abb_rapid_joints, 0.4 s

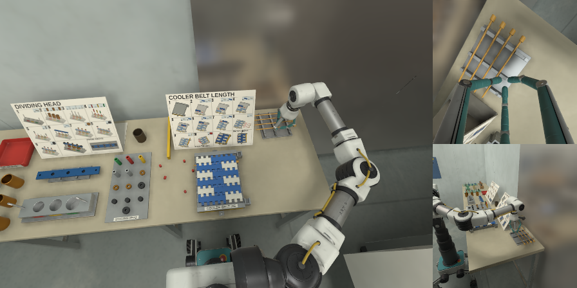R joints 81 55 -72 66 -100 87 4, 662 -403 72, 14 2 -99, -98 -10 -14, 17, tips 0 -15 200, 13 7 199, -13 7 200. Torso joints 365. Base. Head -6 60. Camera 70 -16 993, 49 -5 -87, -10 -99 0
MoveAbsJ [80.9,54.7,-72.4,66.0,-99.8,86.9,4.0], vmax, fine, tool0;
g_MoveTo 16.6;
Set_thumb [0.0,-14.8,199.7];
Set_index [12.7,7.1,199.4];
Set_middle [-12.8,7.5,199.7];
Set_torso [364.5];
Set_base [0.0,0.0,0.0];
Set_head [-5.7,60.2];

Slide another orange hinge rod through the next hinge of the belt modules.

MoveAbsJ [80.7,53.2,-72.0,58.6,-100.5,84.5,1.5], vmax, fine, tool0;
Set_thumb [0.0,-14.4,199.4];
Set_index [12.8,7.0,199.3];
Set_middle [-12.6,7.8,199.7];
Set_base [0.0,0.1,0.0];
